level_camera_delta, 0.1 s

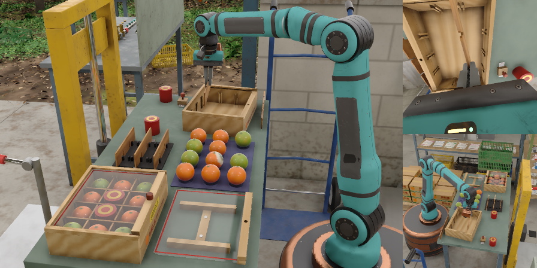R 16 616 1640, -1 100 0, -99 -1 12, 3. Base. Camera 1570, -1 46 89, 100 2 0

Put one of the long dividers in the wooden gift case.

R515516501499499499497 B500500500
